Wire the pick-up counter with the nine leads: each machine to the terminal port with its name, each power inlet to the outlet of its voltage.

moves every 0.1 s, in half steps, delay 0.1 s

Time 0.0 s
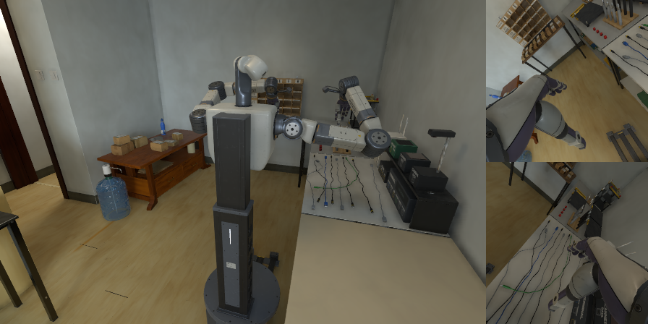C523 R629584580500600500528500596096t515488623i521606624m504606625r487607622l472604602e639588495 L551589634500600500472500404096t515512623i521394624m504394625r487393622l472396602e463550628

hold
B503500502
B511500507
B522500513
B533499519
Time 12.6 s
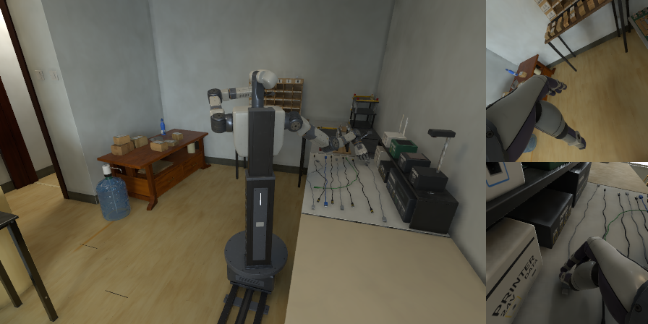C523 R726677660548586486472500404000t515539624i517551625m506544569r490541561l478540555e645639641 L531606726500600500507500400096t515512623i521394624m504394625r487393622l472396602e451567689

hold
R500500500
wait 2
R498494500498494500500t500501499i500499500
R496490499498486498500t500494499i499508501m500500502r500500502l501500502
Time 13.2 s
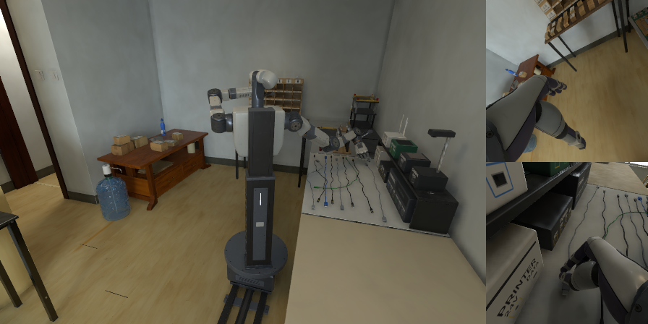C523 R726675660548586486471500404000t515539624i517551625m506544569r490541561l478540555e646638641 L531606726500600500507500400096t515512623i521394624m504394625r487393622l472396602e451567689

R493484495499476496500t500486500i498517501m500500505r500499503l501499504
R493478493501468496500t500485500i498520500m500500505r500498503
R490474492499462496500r500500502
R488474492499462496500r500500502l500500502
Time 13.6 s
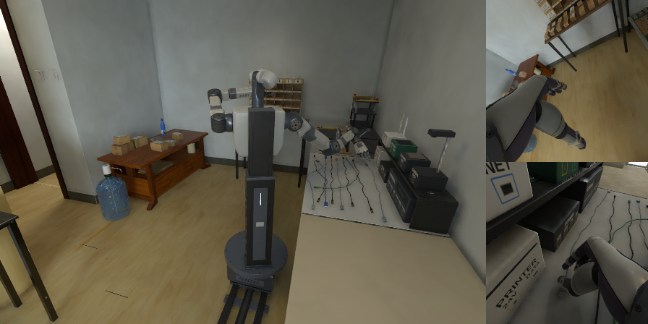C523 R725672660552585493486500401011t515528624i515564627m506544573r490540564l479539558e645644633 L531606726500600500507500400096t515512623i521394624m504394625r487393622l472396602e451567689

R489478494499462496500l500500501
R491482494501462496500
R491488494501462496500e488514433
R493490493501462496500t500501500
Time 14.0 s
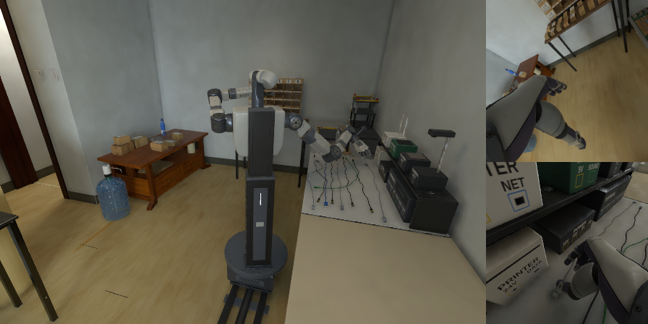C523 R723667659554584507514500401020t515523624i515571626m506544574r490540566l479539559e643649619 L531606726500600500507500400096t515512623i521394624m504394625r487393622l472396602e451567689

R493492493501462496500
R491492494501462496500
R491492494501462496500
R493490493503462495500
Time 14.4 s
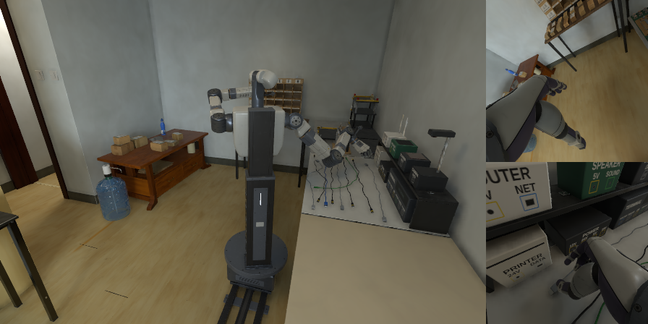C523 R721665658552582523540500408019t515523624i515571626m506544574r490540566l479539559e639651607 L531606726500600500507500400096t515512623i521394624m504394625r487393622l472396602e451567689

R493490493504462497500e482502440
R493492493504462497500
R493494493504462497500
R493496493503462495500
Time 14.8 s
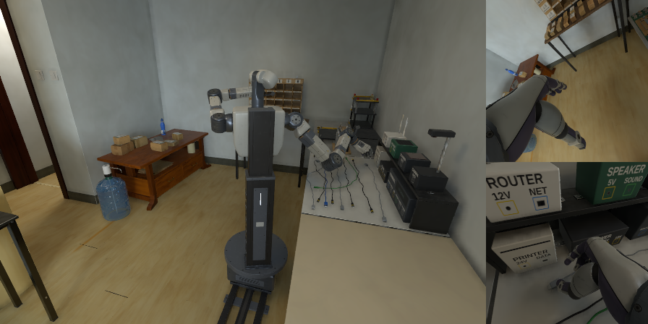C523 R719663658545580539566500425019t515524624i515571626m506544574r490540566l479539559e634652592 L531606726500600500507500400096t515512623i521394624m504394625r487393622l472396602e451567689

R493502493503462495500
R493506493504462497500e477492448
R493508493504464499500e481488449
R495508495504464497500e483486455
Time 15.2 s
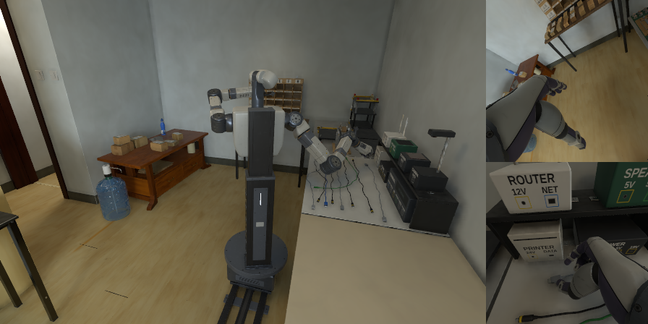C523 R717664657534578552584500445019t515524624i515571626m506544574r490540566l479539559e629651582 L531606726500600500507500400096t515512623i521394624m504394625r487393622l472396602e451567689

R495508495504470497500
R497504496502480500500
R498502498502490500500
hold
